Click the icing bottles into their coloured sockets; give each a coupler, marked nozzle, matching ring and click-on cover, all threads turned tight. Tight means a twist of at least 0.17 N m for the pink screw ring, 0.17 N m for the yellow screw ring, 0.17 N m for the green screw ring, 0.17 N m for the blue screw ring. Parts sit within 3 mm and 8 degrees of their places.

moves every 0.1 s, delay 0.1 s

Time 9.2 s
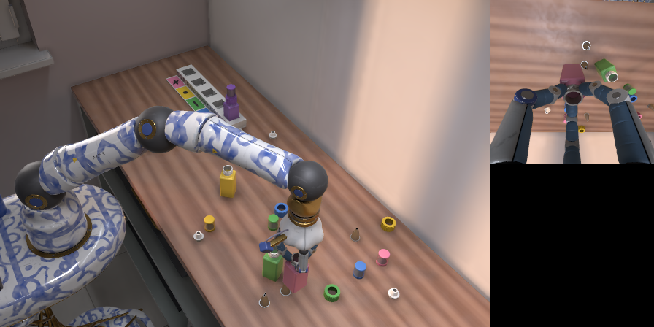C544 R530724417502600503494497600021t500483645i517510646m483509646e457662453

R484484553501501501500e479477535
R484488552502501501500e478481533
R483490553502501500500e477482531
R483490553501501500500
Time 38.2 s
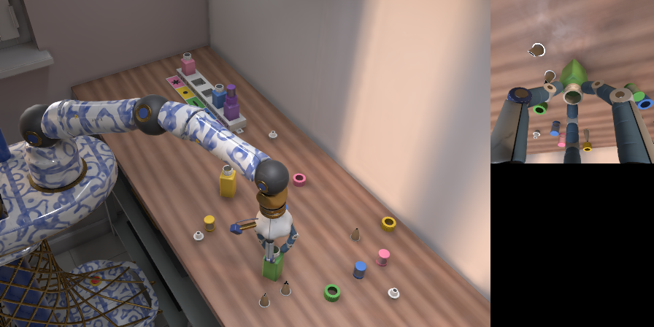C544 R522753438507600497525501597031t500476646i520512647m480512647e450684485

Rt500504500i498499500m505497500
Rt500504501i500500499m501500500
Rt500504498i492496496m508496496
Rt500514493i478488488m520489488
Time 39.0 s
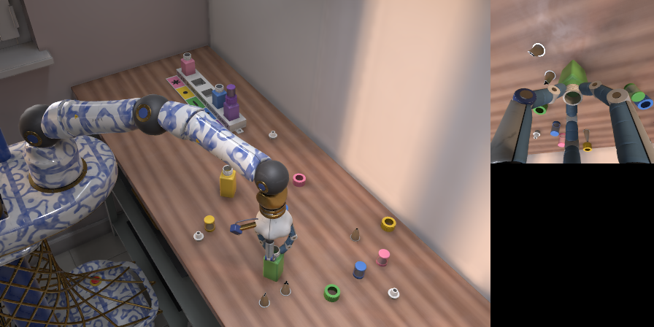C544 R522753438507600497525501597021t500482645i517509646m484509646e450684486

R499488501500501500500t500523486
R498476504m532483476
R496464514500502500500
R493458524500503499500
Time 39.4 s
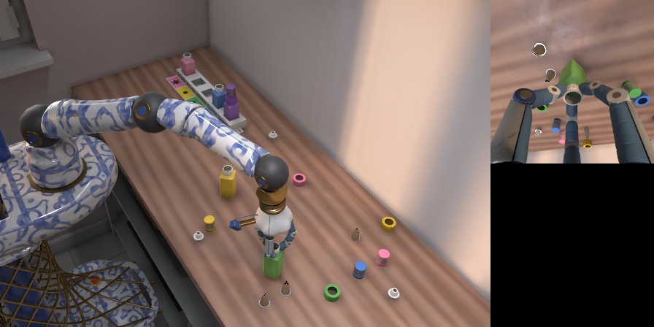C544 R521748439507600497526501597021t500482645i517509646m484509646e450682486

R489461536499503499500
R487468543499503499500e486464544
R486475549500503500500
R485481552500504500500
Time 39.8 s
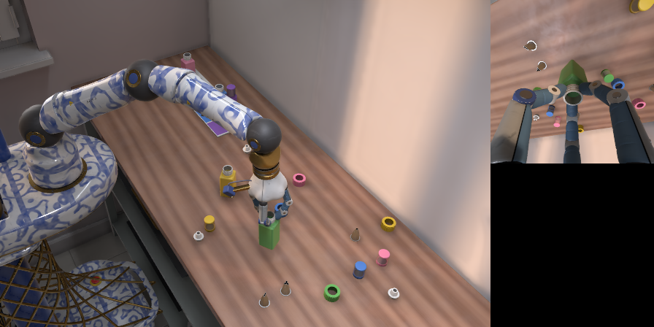C544 R517731455509600496531501595021t500483645i517509646m484509646e443663505

R484485553500503500500i467483476
R483488554500503500500
R483490553500503500500e475480537
R484490554500503499500
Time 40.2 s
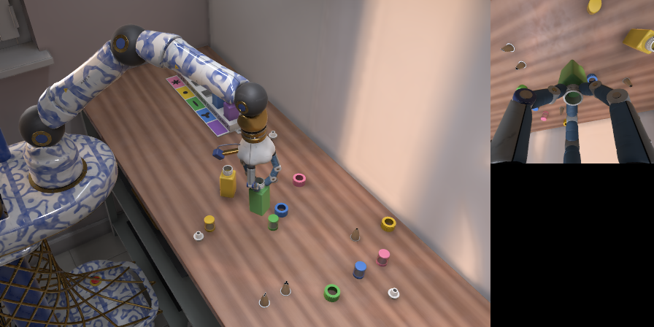C544 R512726474510599496535501594021t500483645i517510646m484509646e436655517

R484490554500503499500
R484491553500503500500
R484491553500503500500e474490526
R484491553500503500500
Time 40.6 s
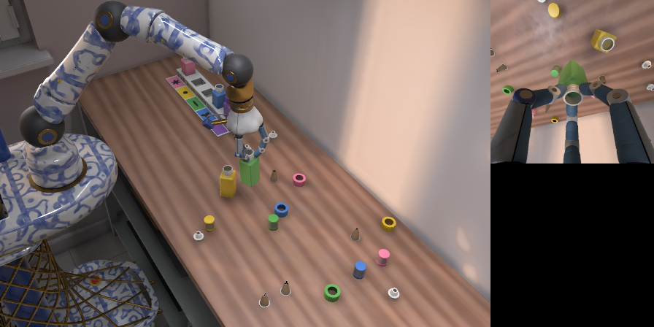C544 R506722497512599495539500592021t500483645i517510646m484509646e424647530

R484491553500504500500t500522487m533483475
R483491553500504499500
R483491554500503499500e475495520
R483491554500503499500e478498520
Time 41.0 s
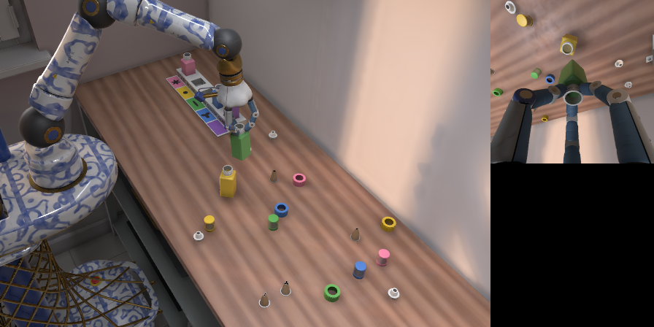C544 R500719520513599494544500590021t500483645i517510646m484509646e413643540

R484491554500503500500e479500518
R484491553500503500500e481501516
R484491553501503499500e482502516
R484491553501503499500e483504516
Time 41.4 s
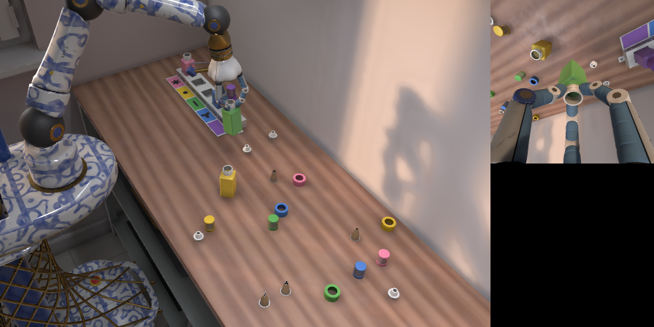C544 R493715542514599493548499588021t500483645i517510646m484509646e404643548

R484491552500503499500
R484491553500503499500
R483491554501503499500
R484492553501503499500
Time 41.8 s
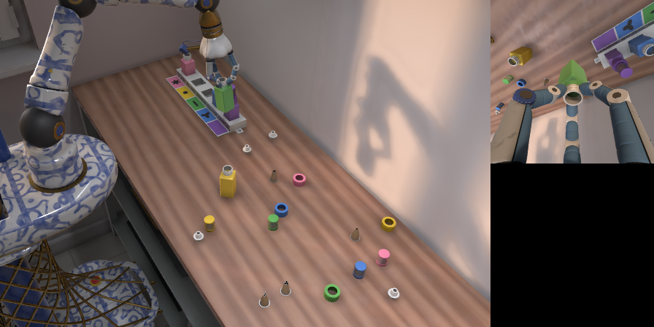C544 R487711565516598492552498585021t500483645i517510646m484509646e398645555

R484491553500503499500e494514519
R484492552500503499500e497516520
R484493554501503499500e499517519
R484495552501503499500i467483476m534484475e503518517
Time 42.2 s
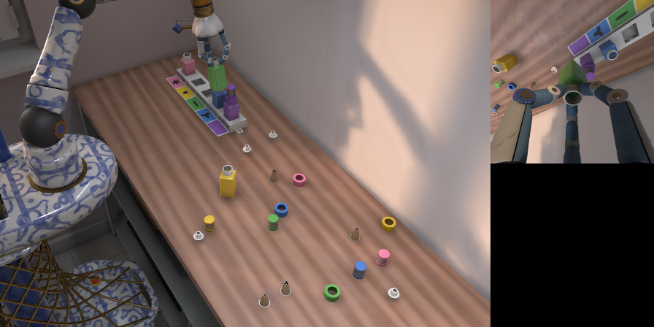C544 R480707590517598492556497583021t500483645i517510646m484509646e395652565

R484499553501502499500e506521517
R484506553501502499500e508525518
R485516550501503499500
R487526544500503499500
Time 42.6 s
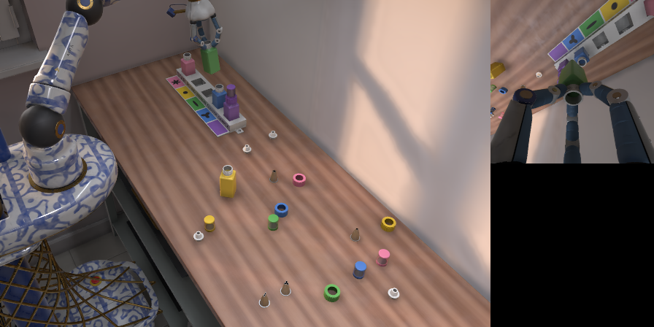C544 R475707610519598492559496581021t500483645i517510646m484510646e397660570

R490537536501503499500
R492546527501503499500
R494551518501503499500
R497549510501503499500
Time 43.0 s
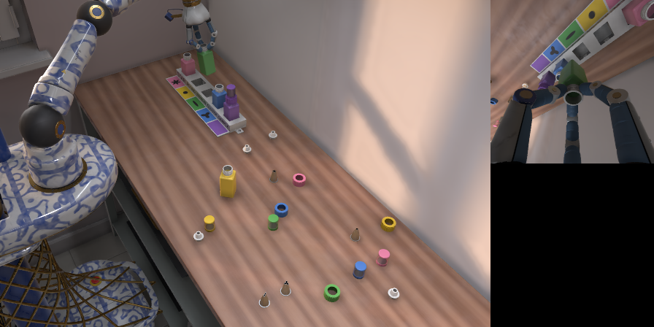C544 R471722626520598490563495578021t500483645i517510646m484510646e399671577

R499542504501503499500
R499530501501502499500e491511508
R500515500e494507505
R500505500e497502502
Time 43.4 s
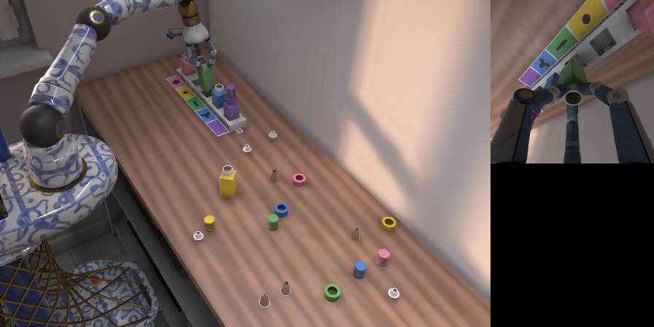C544 R470741629521597490566493575021t500483645i517510646m484510646e396678582

Re500499500
hold
hold
R500503500503504498500
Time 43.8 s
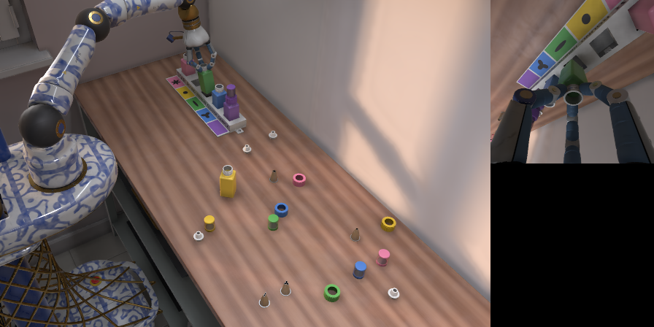C544 R470742629521597491566493575021t500483645i517510646m484510646e396678582

R501507501505506497500
R500507501504505498500
R500505500
R497503500
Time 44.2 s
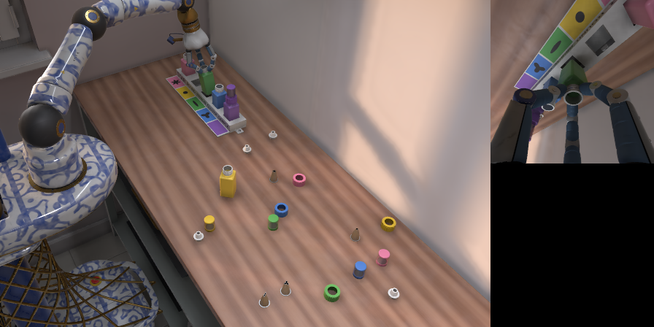C544 R470744630523597494570488571021t500483645i517510646m484510646e393677582

R494501501
R498502500501500503500
R505505499502500507500t500522488i466484476
R510507497502500510500
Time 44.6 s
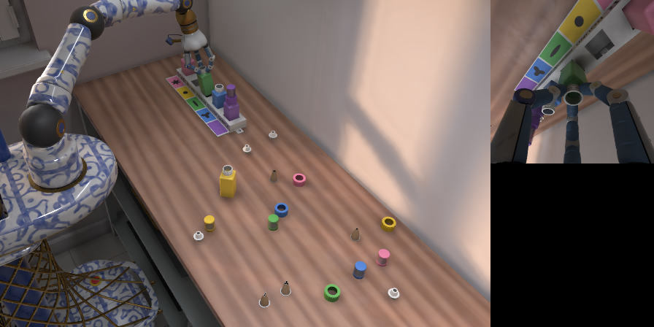C544 R469745630521598495570489570021t500483645i517510646m484510646e395678582

R510507497502500510500
R507504498502500506500
hold
hold
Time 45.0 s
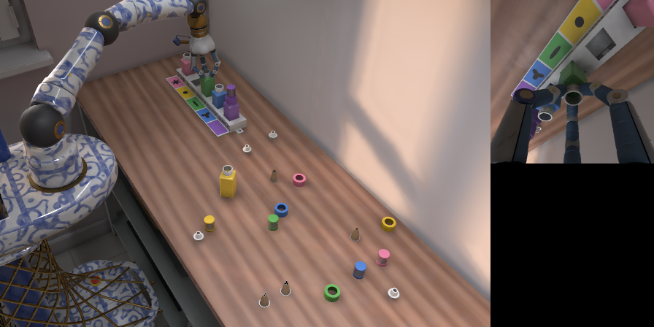C544 R472748629510599498571494570021t500483645i517510646m484510646e403680580

hold
R502504499500500502500
R504509499501500504500
R504513499
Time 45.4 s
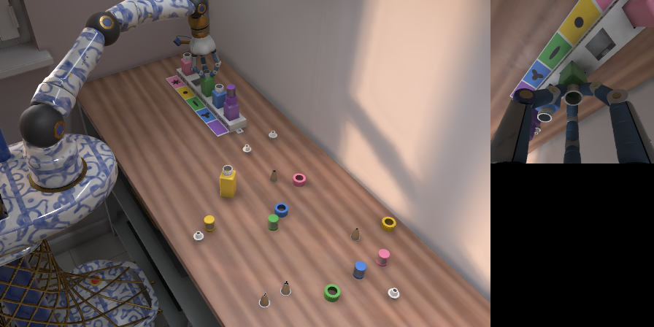C544 R472749629509600498571495570021t500483645i517510646m484510646e404681580

R502514499
R500513500
R500515501
Rt500522487i468481477m532481476
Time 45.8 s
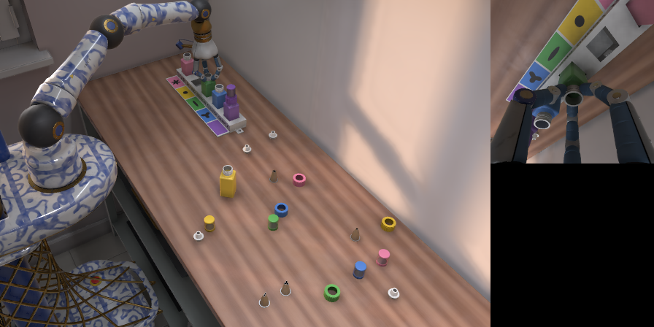C544 R473752629507600500571495570021t500483645i517511646m484510646e406682579

R500514500
hold
hold
R500504500
R500496500
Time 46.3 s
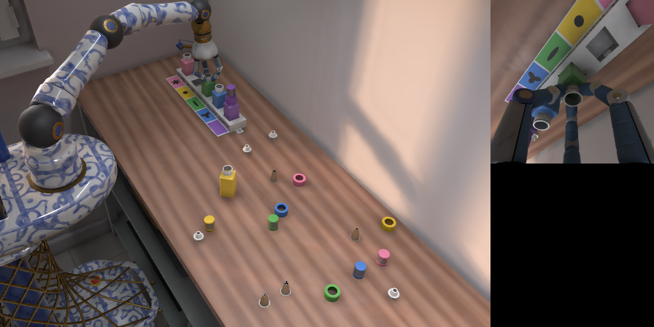C544 R473752629507600500571495570021t500482645i517510645m483508646e406682579

R500495500
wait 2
R500498500t500512494i482490490m518490490
R500499500t500501500i499500500m501500500
Rt500499500i501500500m499500500
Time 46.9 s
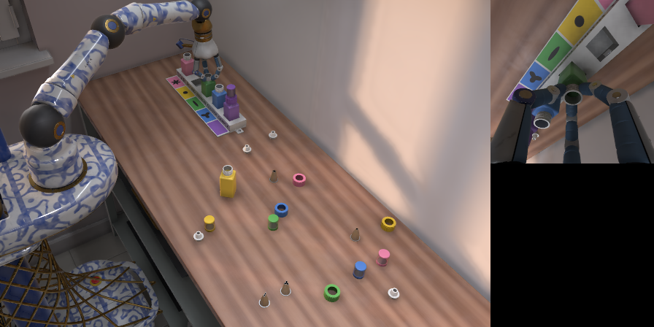C544 R474752629506600499571496570022t500482645i517509646m483508646e406682579

Rt500499500i501501500m499501500
Rt500499499i501501499m499501499
Rt500498499i502501499m499501499
Rm498501499
R500499500m499501500
R500490499i501501500m498501500
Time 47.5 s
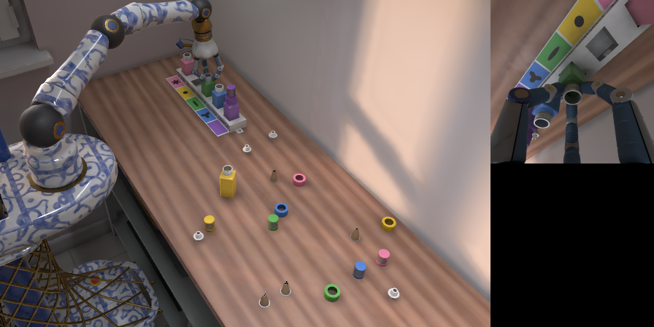C544 R473751629507600499571496570030t500478645i521511646m480511646e406682579

R501478496500499500500t500496501i503502501m496503501
R503467486t500495502
R506462475500499501500i503502501e495476491
R509466463t500497501
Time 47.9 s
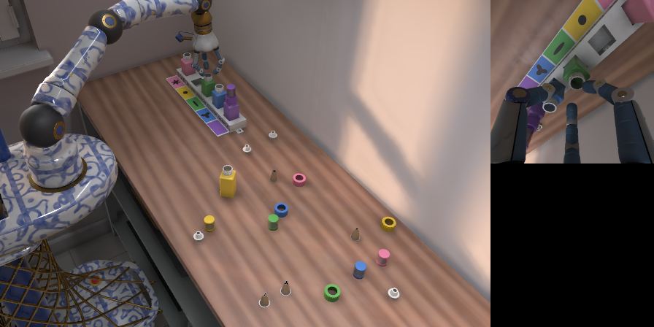C544 R475739624506600499571496571037t500473646i523513646m477513647e405675576

R511476454499499501500m499501500
R512485448
R512491447499499501500
R513495446
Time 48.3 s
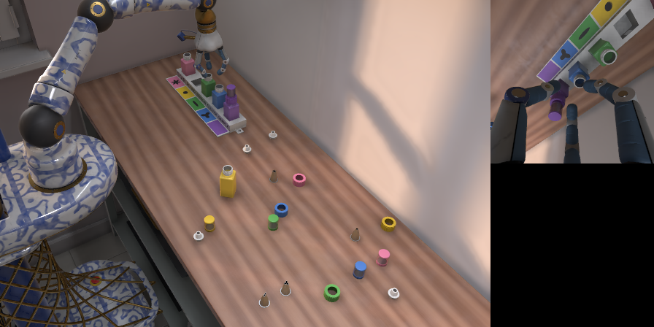C544 R478732606505600499570497571040t500472647i524514647m476514647e402665572

R514498446500499500500e501482485
R514500445500499500500e502485486
R513501445499499501500
R513501446499499501500
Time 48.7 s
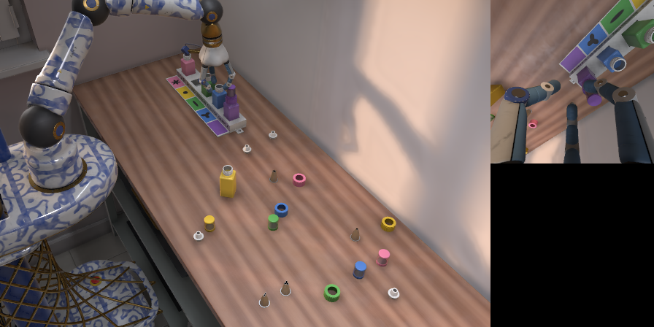C544 R483731583504600500569497573040t500472647i524514647m476514647e402656565

R513500446
R513500445e511491484
R513501446500499501500e513494485
R514501446e515495484
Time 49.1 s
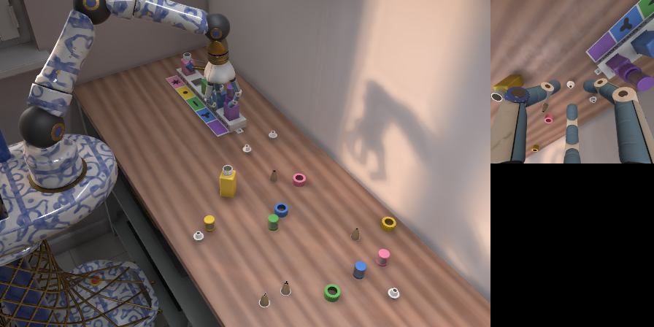C544 R488732560504600500568498573040t500472647i524514647m476514647e406651557

R514501446e516496483
R513501446499499500500e517497482
R513501446e518499482
R513501446500499501500e520500481
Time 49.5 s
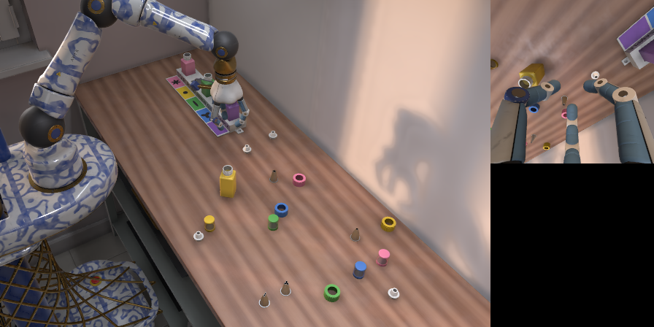C544 R494733534502600500567499575040t500472647i524514647m476514647e415649548

R513502447e522502480
R513504447e522504480
R513505446499499500500e523507479
R513509447e524509478
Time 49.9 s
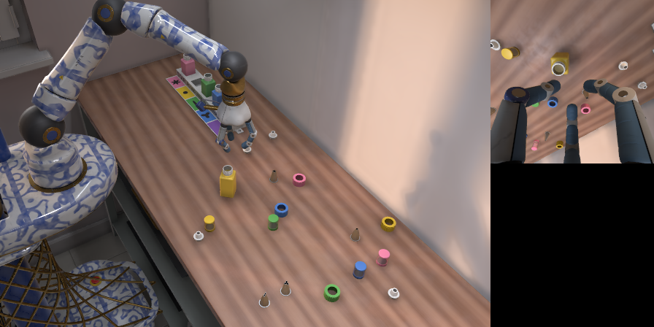C544 R498734514501600500566499575040t500472647i524514647m476514647e422650541

R512514451500499501500e524511479
R509517464e520511484
R505518478e514510491
R502512491
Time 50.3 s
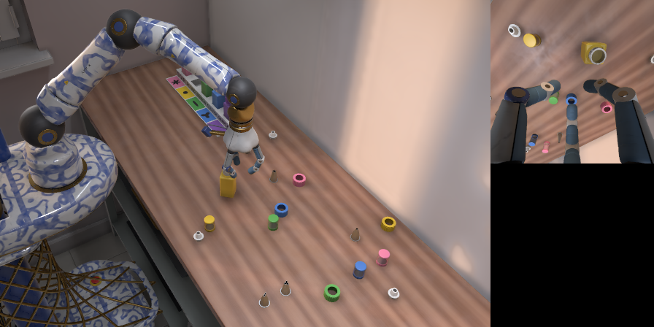C544 R502740496500600500565500576040t500472647i524514647m476514647e431655532

R500505497
hold
hold
hold
B500507500
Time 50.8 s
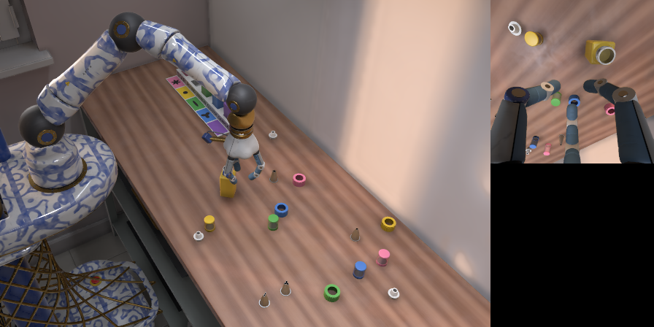C544 R502742495500600500565500576040t500472647i524514647m476514647e433656531

B500519500
B500532500
B501538500
B501536500
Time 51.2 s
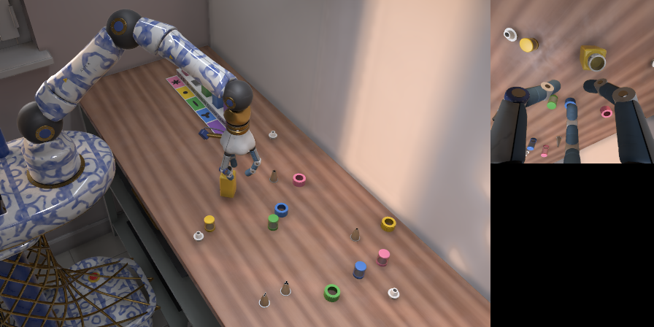C544 R498742501500600500565500576040t500472647i524514647m476514647e429656537

B500528500
B500515500
hold
hold
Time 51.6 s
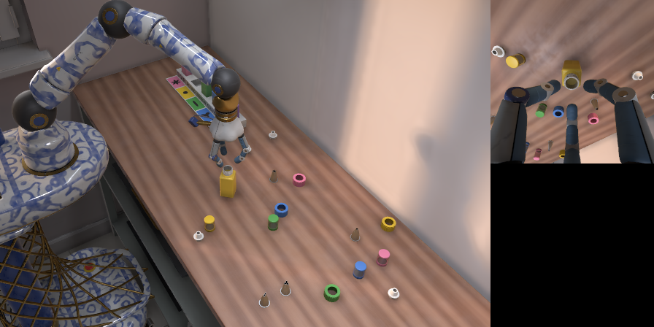C544 R492742512500600500565500576040t500472647i524514647m476514647e423656548

hold
R499499501500499500500
hold
hold
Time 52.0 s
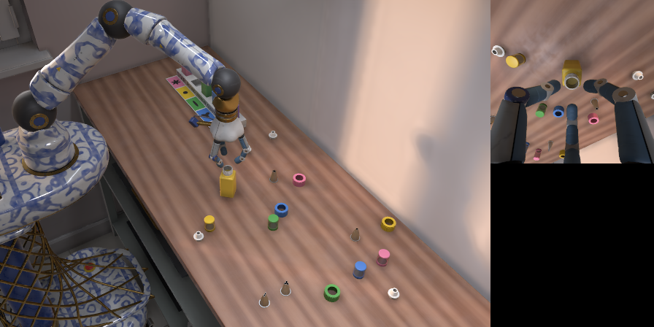C544 R492742511500600500565500576040t500472647i524514647m476514647e423656548

R500509499
R500518499
R500523499
R499521499t500503500i497499500m503499500
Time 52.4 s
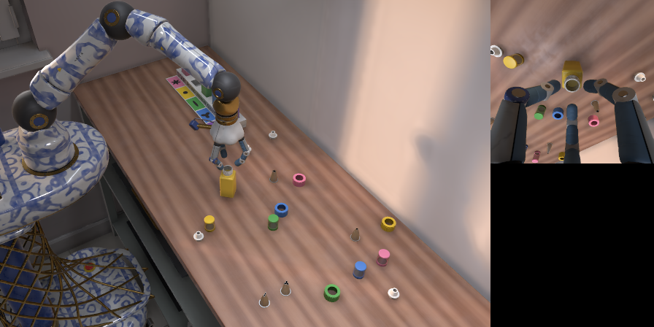C544 R492745511500600500564500577040t500472647i524514647m476514647e424657547

R499515499t500505500i495498500m505498500
R500509500t500505500
R500505500t500505500i495497500m504497500
R500502500t500505500i496497500m504497500
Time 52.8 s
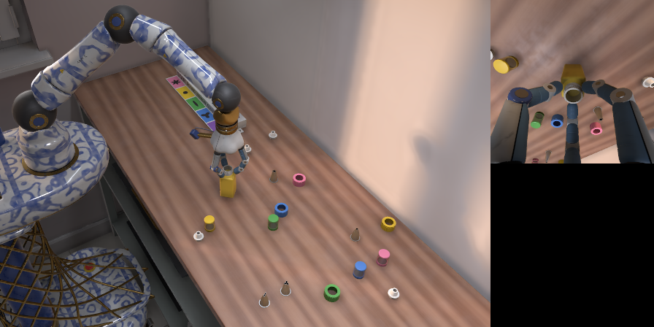C544 R492752511500600500564500577032t500476647i520512647m479512647e426659547

Rt500505500i496497500m504497500
Rt500505500i500500499m505497500
Rt500505497i492496496m507496496
Rt500516492i479488488m520489488
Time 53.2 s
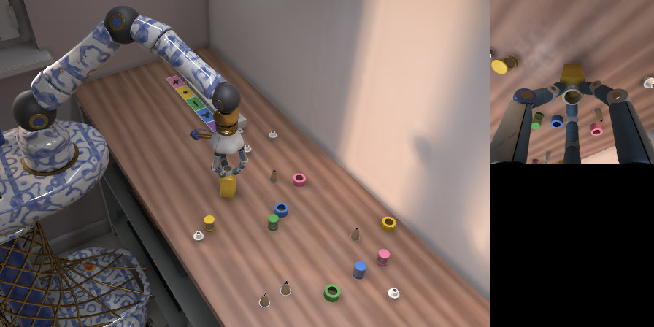C544 R492753511500600500564500577025t500480647i518510647m482510647e426660547

Rt500519489i474485484m524486484
hold
Ri476487485
hold
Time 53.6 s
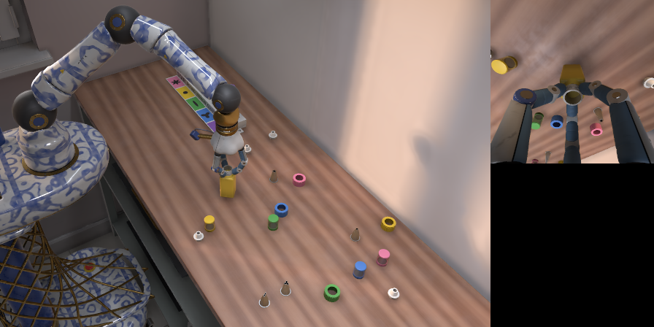C544 R492753511500600500564500577022t500482646i517509646m483509646e427660547

R500497501t500517491
R499488504500499500500
R497478511501497500500
R493473526502494499500e482485510
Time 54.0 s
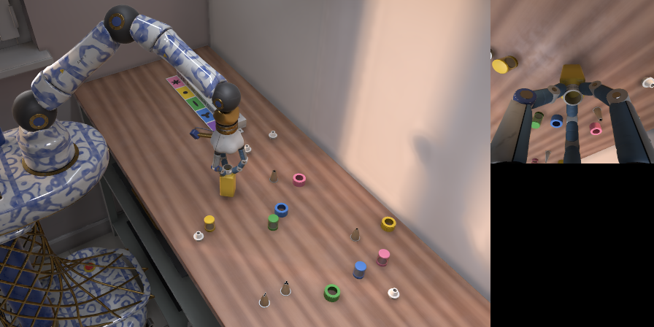C544 R492751511500600500564500577022t500482646i517510646m483509646e426659548

R489472541502493500500t500519491i474486484m525486484
R487475550501492500500t500521489i471484481m528485481
R487479553501492500500t500523486i469483477m531483477
R486483554502492500500t500524486i467482476m532482476
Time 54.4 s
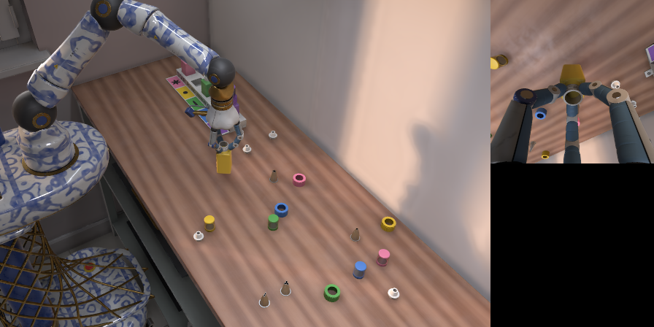C544 R489740526501600502556498583022t500482646i517510646m483509646e416652553

R485484555502492500500e476490516
R485485555502492500500e477492516
R486485555502492499500e478493513
R486486555502492499500e480495511
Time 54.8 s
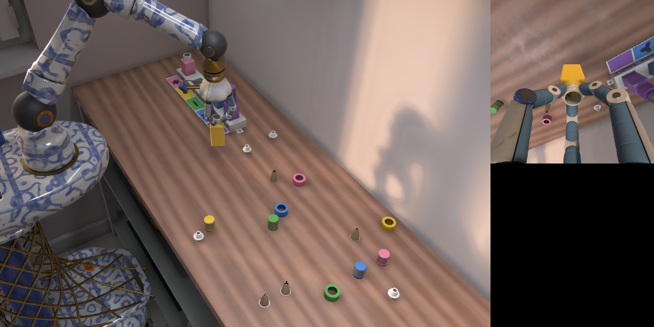C544 R483733552501600504545495589021t500483645i517510646m483509646e404646561

R486486555503492499500e482496510
R486486556503492500500e484498510
R486486554502493500500e486500510
R486485554502493499500e487501511
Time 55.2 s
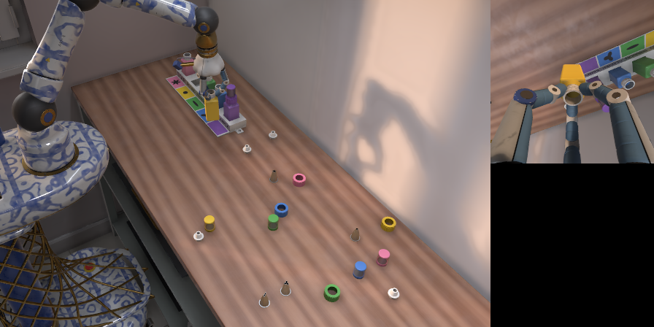C544 R478728573502600507536492593021t500483645i517510646m483509646e398645565

R485485554502492499500
R486486554502492499500
R486487554502492499500m533483476
R486488555502492499500
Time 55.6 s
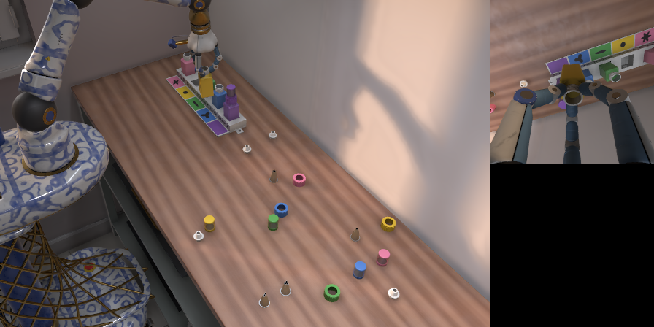C544 R473722596503600509525490596021t500483645i517510646m483509646e394646570

R485489555502492499500e497512516
R485494556503492499500e499515518
R486501555503492499500e501518518
R486514552503492499500
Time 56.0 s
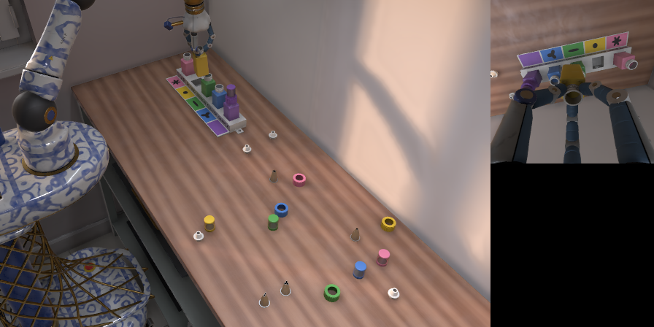C544 R467718619503599512514488598021t500483645i517510646m484510646e393651576

R489526546502493499500
R491539535502493498500
R494546523502493498500
R497542511502493498500
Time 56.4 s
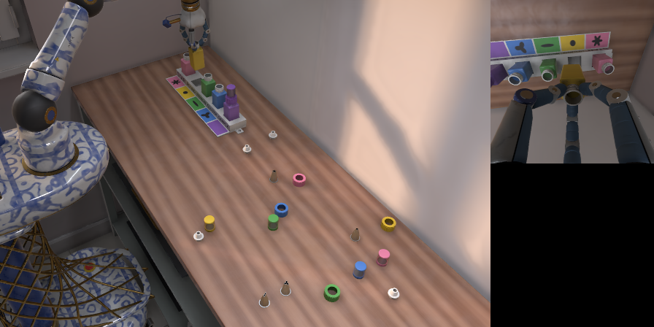C544 R463728639503599514503486599021t500483645i517510646m484510646e394660584

R500532504502494499500
R500518500
hold
hold
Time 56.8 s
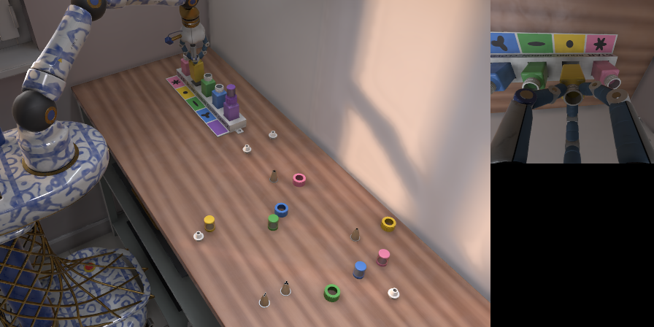C544 R462741642503599516495484599021t500483645i517510646m484510646e395664587

hold
R501504500502502500500
R501508499504504500500e497499502
R501508499i467483476
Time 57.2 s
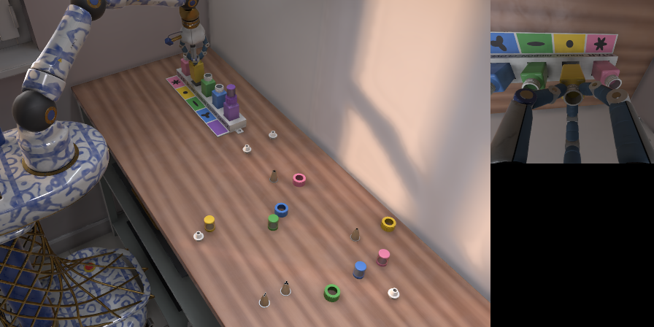C544 R462742643504598517495483598021t500483645i517510646m484510646e394664586

R500505499
R499503496
R499501494
R500502498496500501500
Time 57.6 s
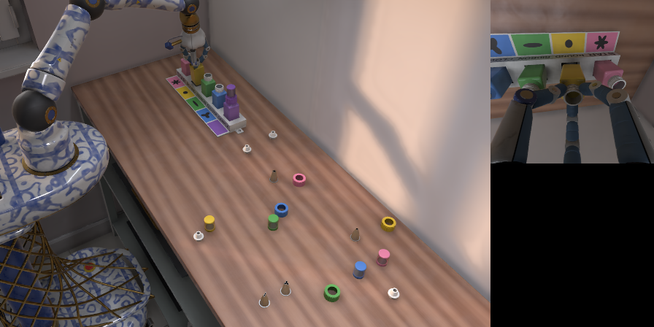C544 R462745642504598520498480598021t500483645i517510646m484510646e393664587

R501505505492500502500
R502508510490500502500
R502508510491500502500
R501505506494500502500
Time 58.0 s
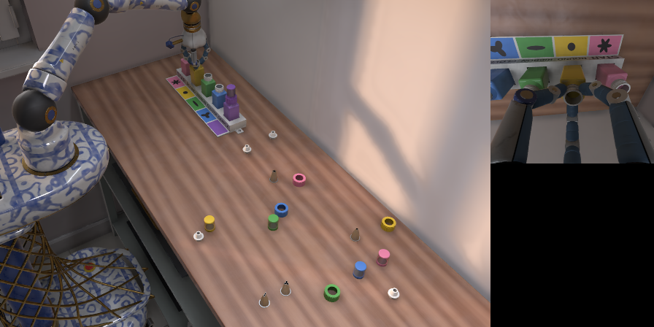C544 R463747644502600509498491600021t500483645i517510646m484510646e398673591

R501502502498500501500m533484476
hold
hold
R500504502499500500500
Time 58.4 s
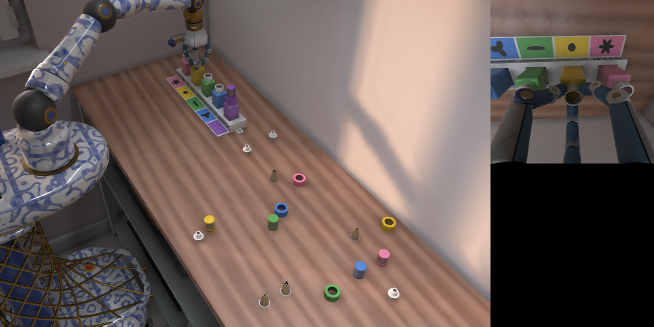C544 R463748644501600506499494600021t500483645i517510646m484510646e399675591

R501509504497500501500
R501513503
R500515501499500500500
R499513500
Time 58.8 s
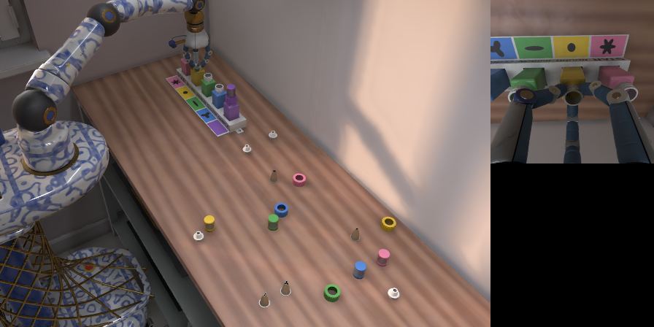C544 R463752646500600503499497600021t500483645i517510646m484510646e401680592

R500515500
R501515500t500523486i468481476m531481477
hold
hold
